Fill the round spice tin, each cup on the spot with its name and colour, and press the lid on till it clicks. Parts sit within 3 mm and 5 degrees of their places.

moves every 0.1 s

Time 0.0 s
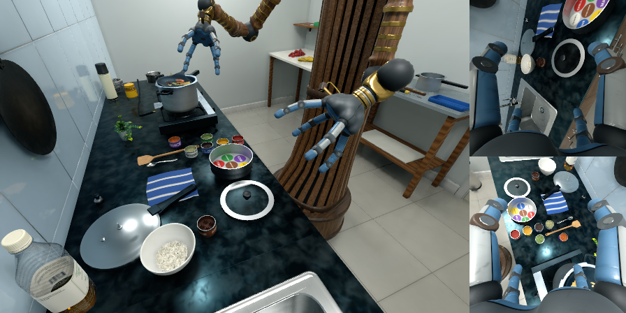C535 R459558517490572431422537550195t500390679i609500679m500609679r391500679e522546645 L548589391423563490508526596195t500610679i610500679m500390679r390500679e646575488

R502499500 L501499500
Ri503500499r497500499
Ri513500494r487500494
Ri523500489r477500489 L502500500
Ri526500486r474500486
Ri521500486r479500486
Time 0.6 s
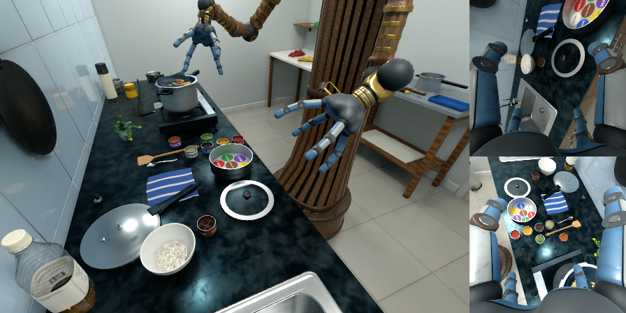C535 R460558517490572431422537550195t500390679i636500666m500609679r364500666e522546645 L548589391423563490508526596195t500610679i610500679m500390679r390500679e646575488

Ri513500490r487500490
Ri505500496r495500496
Ri505500496r495500496
Ri504500496r496500496
Rt500506500m500494500
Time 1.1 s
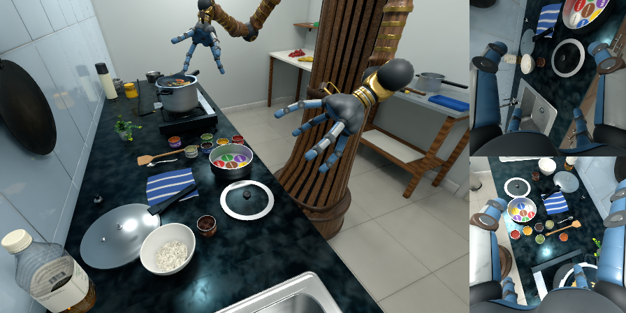C535 R460558517490572431422537550195t500391679i643500660m500609679r357500660e522546645 L548589391423563490508526596195t500610679i610500679m500390679r390500679e647575488

R501498500t500512500m500489500
Rt500511500m500489500
R502498500t500509500m500489500
Rt500506500m500489500
Rt500505500m500489500
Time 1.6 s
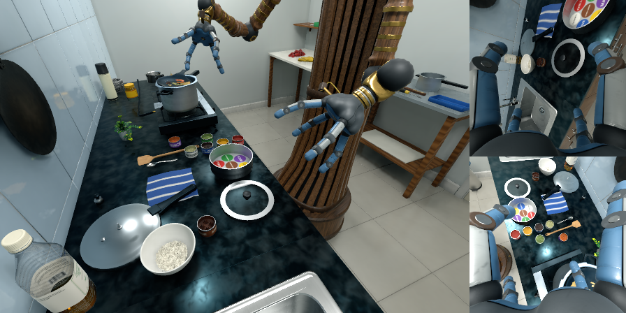C535 R460557517490572431422537550164t500407679i641500662m500590679r359500662e522545645 L548589391423563490508526596195t500610679i610500679m500390679r390500679e647575488

Rt500505500m500489500
Rt500507500m500489500
Rt500508500m500489500
R503498500t500508500m500489500
Rt500508500m500489500
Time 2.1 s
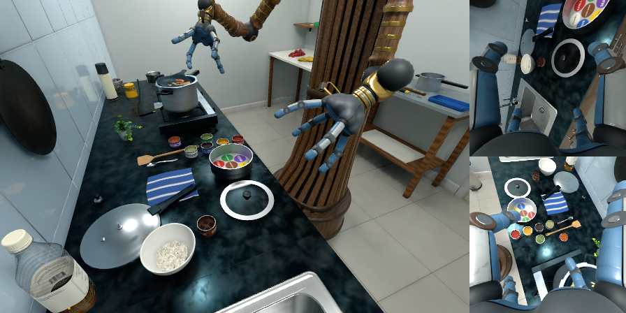C535 R460557517490572431422537550136t500418679i641500662m500573679r359500662e522545645 L548589391423563490508526596195t500610679i610500679m500390679r390500679e647575488

Rt500508500m500488500
Rt500508500m500488500
Rt500508500m500488500
Rt500508500m500488500
Rt500511500m500487500 B502503500
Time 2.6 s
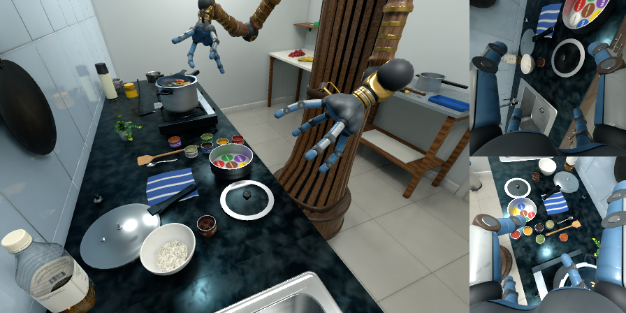C535 R460557517490572431422537550104t500431679i641500662m500555679r359500662e522545645 L548589391423563490508526596195t500610679i610500679m500390679r390500679e647575488

Rt500512500m500487500 B506509500
Rt500512500m500487500 B512518500
Rt500513500m500487500 B517526500
Rt500513499m500487499 B522534499
Rt500513499m500486499 B526541499
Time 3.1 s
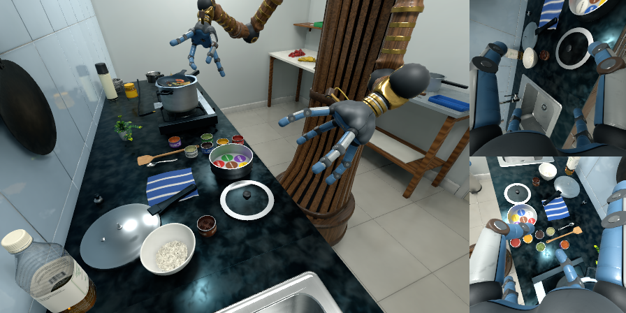C535 R461557501490572431422537550063t500452679i641500662m500535679r359500662e523545631 L549589375423563489508526596195t500610679i610500679m500390679r390500679e647574475

Rt500513500m500487500 B530547499
Rt500511500m500488500 B533550500
Rt500512500m500487500 B535553499
Rt500512500m500494499 B536556499
Rt500512500m500494499 B536557499
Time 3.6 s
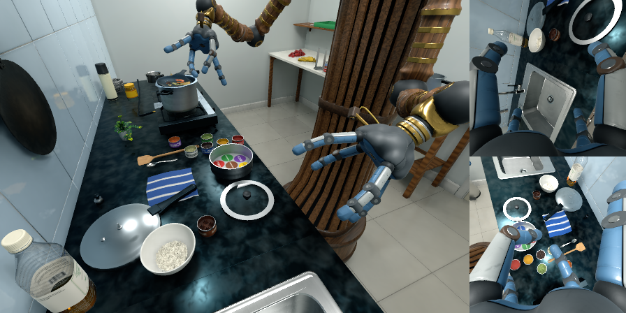C535 R464557471490572431422537551030t500470679i641500662m500520679r359500662e527545599 L552589345423563490509526596195t500610679i610500679m500390679r390500679e651574442

Rt500512500 B536556500
Rt500503498m500494497 B535553500
Rt500500499m500499500 B533550499
Rt500504501 B530546499
Rt500509497i503500498m500490495r497500498 B526540499
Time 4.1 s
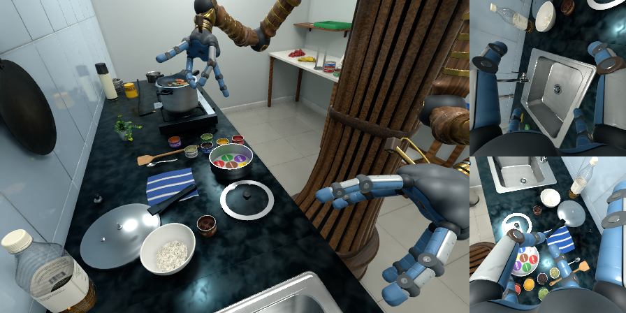C535 R468557435489572432422537551015t500481679i641500662m500516678r359500662e530545565 L555590308423563490509526596195t500610679i610500679m500390679r390500679e654575408

Rt500518490i499500501m500476484r501500501 B522533500
Rt500500501i504500496m500503502r496500496 B517526500
B512518500
B506510500
Ri503500497m500505502r497500497
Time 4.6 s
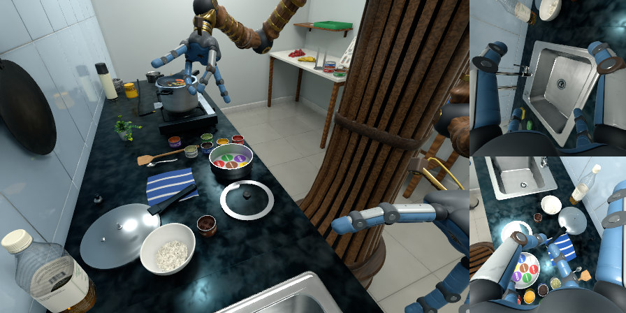C535 R469557422489572432422537551012t500484679i642500661m500515679r358500661e532545550 L556590296423563490509526596195t500610679i610500679m500390679r390500679e655575393

hold
Ri503500497r497500497
hold
Ri503500497r497500497
Ri503500497r497500497
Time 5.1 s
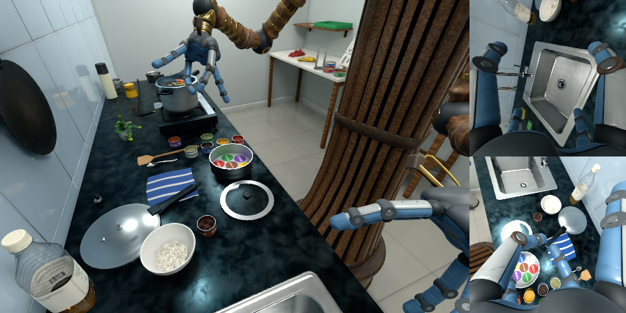C535 R469557423490572431422537551014t500483679i640500663m500517679r360500663e532545550 L556589297423563490509526596195t500610679i610500679m500390679r390500679e655574393

Ri506500495r497500497
Rr497500497
Ri505500496
Ri503500497
R500505506
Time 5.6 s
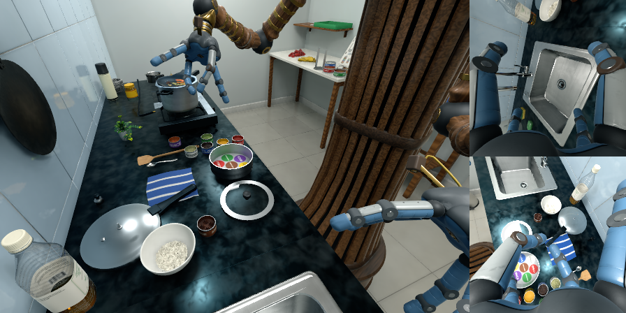C535 R469557423490572431422537551014t500483679i645500659m500517679r363500665e532545550 L556589296423563490509526596195t500610679i610500679m500390679r390500679e655575393

R499515516501500500500r494500495
R497524526504500499500
R496530534508501498500
R495534538511501497500r495500496e504491515
R494535538512501497500r495500496e499488515
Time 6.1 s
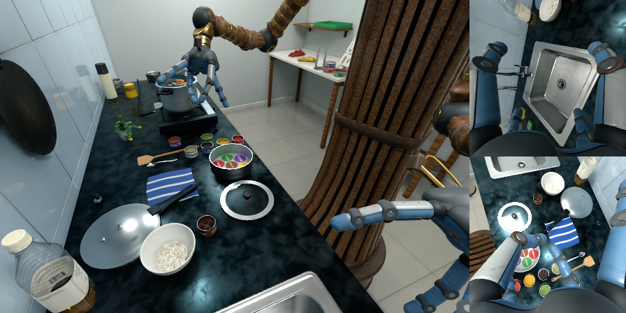C535 R466571438491579439424534555014t500483679i646500657m500517679r360500663e538545556 L556589296423563490509526596195t500610679i610500679m500390679r390500679e655574393

R494535538513501497500r495500496e497488513
R495535537513501497500r496500496e496490511
R495535537513501498500e496490510
R495535537514501498500
R495534538514501497500
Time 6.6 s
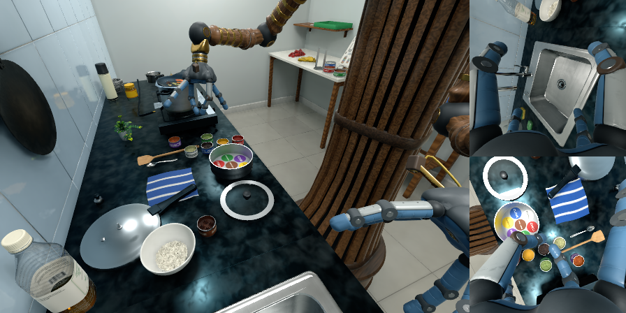C535 R462592459494591459426523563014t500483679i646500657m500517679r355500658e538540563 L556589296423563490509526596195t500610679i610500679m500390679r390500679e655575393

R495535537513501497500
R494535537513501498500
R495535537514501498500e491491503
R495534537514502498500e489491502
R495534537513502498500e490494499
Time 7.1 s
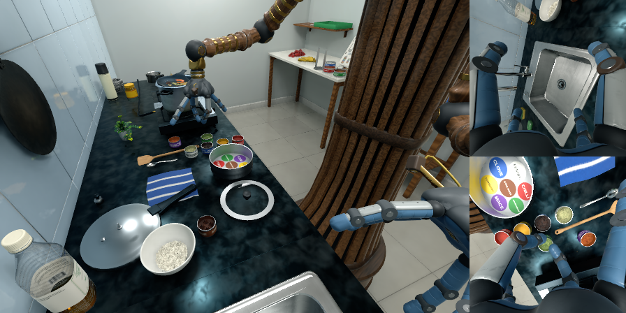C535 R458614483498599485429509570014t500483679i646500657m500517679r354500657e535536565 L556589296423563490509526596195t500610679i610500679m500390679r390500679e655574393

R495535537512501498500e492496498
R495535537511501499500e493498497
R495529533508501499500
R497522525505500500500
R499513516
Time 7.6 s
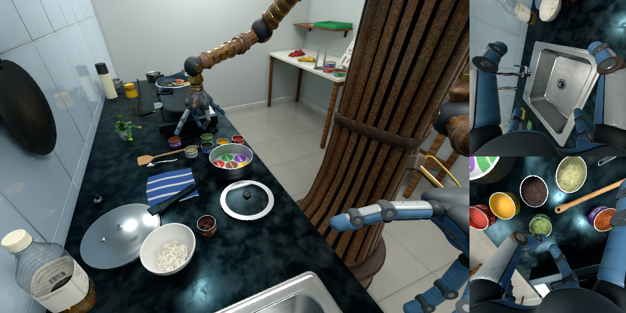C535 R454630500500600500429501571014t500483679i646500657m500517679r354500657e533535564 L556589296423563490509526596195t500610679i610500679m500390679r390500679e655574393

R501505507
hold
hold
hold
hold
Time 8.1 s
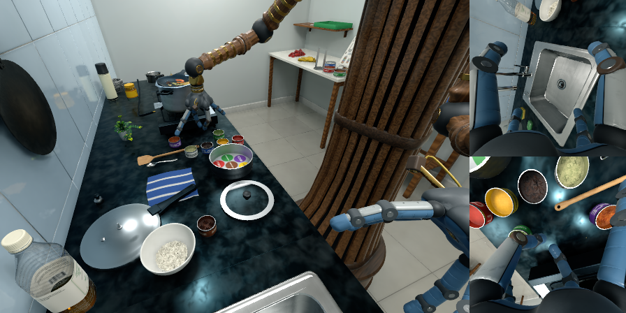C535 R454631501500600500429500571014t500483679i646500657m500517679r354500657e534535564 L556589296423563490509526596195t500610679i610500679m500390679r390500679e655574393

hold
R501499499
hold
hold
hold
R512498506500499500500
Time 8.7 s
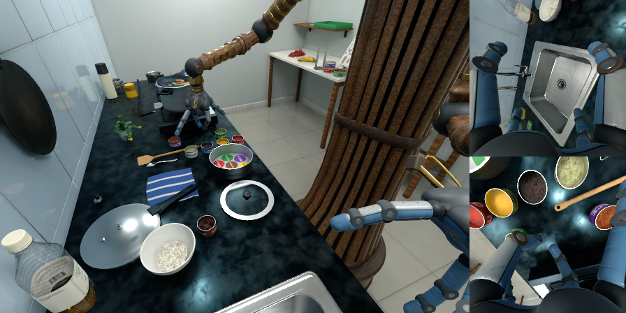C535 R454631501500600500429500571014t500483679i646500657m500517679r354500657e534536564 L556589296423563490509526596195t500610679i610500679m500390679r390500679e655574393

R522498513500497500500e515495515
R530498518500495500500e513482525
R533498520500494500500e507470531
R529499518500495500500e502469527
R521499513500497499500e498474519
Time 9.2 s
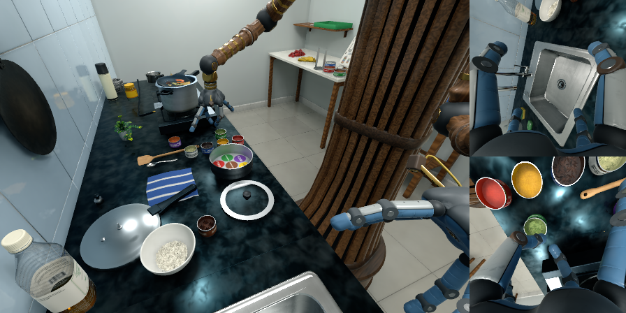C535 R469631511499600500423499564014t500483679i646500657m500517679r354500657e540525578 L556589297423563490509526596195t500610679i610500679m500390679r390500679e655575393

R511499506e496485509
hold
hold
hold
hold
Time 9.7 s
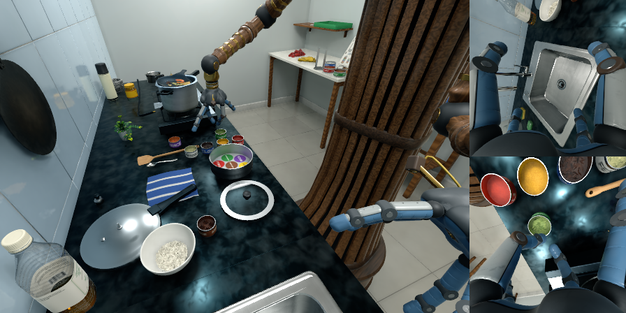C535 R471631512500600500423500564014t500483679i646500657m500517679r354500657e539521580 L556589296423563490509526596195t500610679i610500679m500390679r390500679e655575393

hold
R502499501
hold
hold
R501499500
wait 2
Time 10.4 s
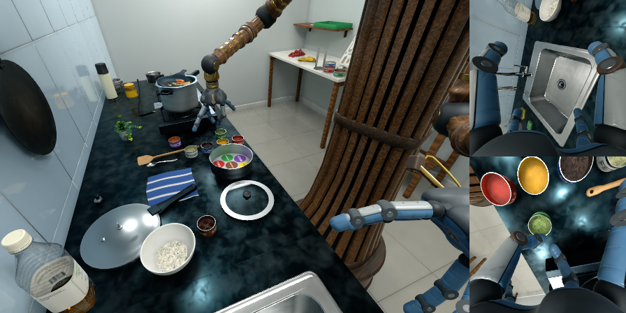C535 R471631512500600500423500564014t500483679i646500657m500517679r354500657e539521580 L556589296423563490509526596195t500610679i610500679m500390679r390500679e655575393

R501505499e492494500
R501512499499499500500e484489499
R501516500e482488498
R501516500t500503500m500497500e483490496
R501516499t500506500m500495500e489497495
